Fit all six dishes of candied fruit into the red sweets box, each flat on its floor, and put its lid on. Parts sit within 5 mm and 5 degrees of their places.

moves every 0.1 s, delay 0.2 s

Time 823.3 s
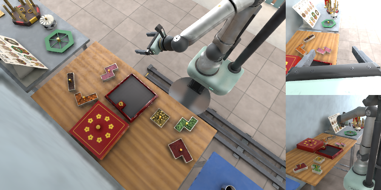C567 R502693406427552544549494587110e619631419

hold
B500496500
B500487500
B500475500
B500462500
B500452500
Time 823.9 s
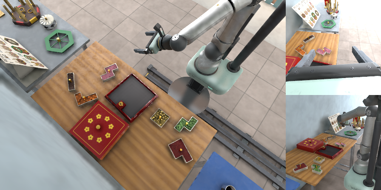C567 R499693408427552544549494587110e617631421

B500444500
B500440500
B500438500
B500439500
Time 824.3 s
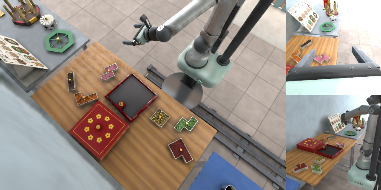C567 R482693422427552544549494587110e602631434

B501443500
B501449500
B499458500
B499468500
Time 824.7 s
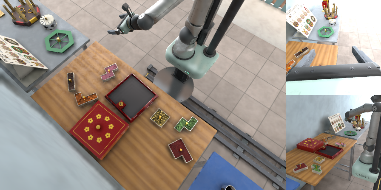C567 R461694439427552544549494587110e581631451

B501480500
hold
hold
hold
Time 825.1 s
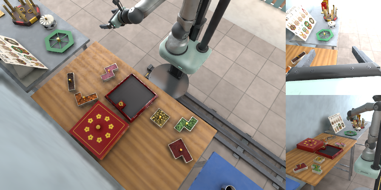C567 R452694447427553544549494587110e570631461

hold
hold
hold
R490509493500496499460
R479518485499491499460
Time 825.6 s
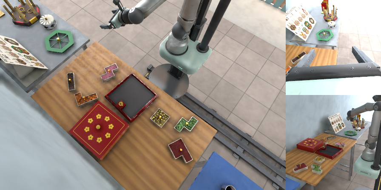C567 R453693447427552544549495587110e570631461

R471526479499487499460
R468529476499485499466
R465532473499484498500
R464532473498483498500
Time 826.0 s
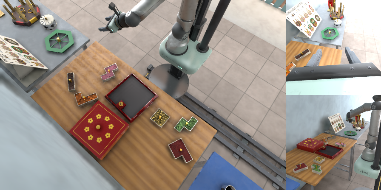C567 R444700441423554535538495592056e563631457

R465531474498483499500
R466531473499484499500
R465532472499484498500
R465532474499483498500
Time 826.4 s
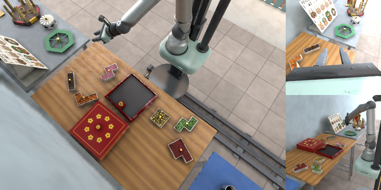C567 R429715430419556515515496599036e547633449

R466532474499483498500
R467533474499484498500
R467533473499484498500
R467532474499483498500
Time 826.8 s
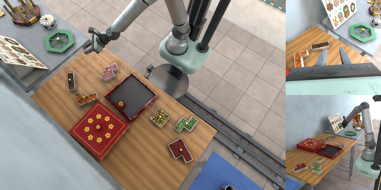C567 R414729418420559494490497599036e529639444

R467531473499483499500e447533532
R466531474499484499500e448539532
R467531475500484498500e452542525
R469530475500485499500
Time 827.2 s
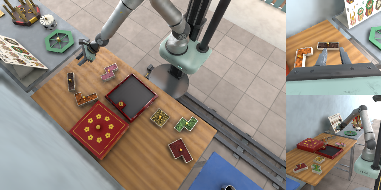C567 R399744406426562475466498594036e506651452

R473527479499487499500
R477524483499489499500
R483519487499491500500
R488515491500494500500
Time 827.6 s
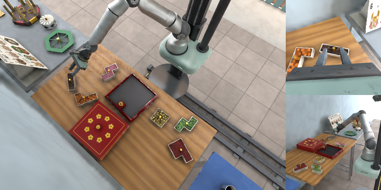C567 R386758396435564459447499585036e488668457

R494507496500497500500
hold
hold
hold
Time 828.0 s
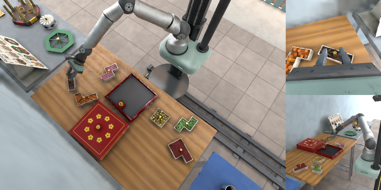C567 R381764392440565453439500579036e482677457

hold
hold
R495508499
R491515498
R493518498
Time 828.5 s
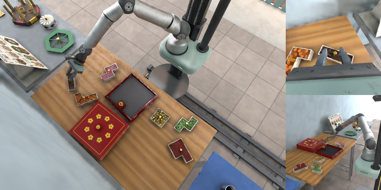C567 R381764392440564453439500579036e482677457

R497515499
R498512500
R498510500
R500508500
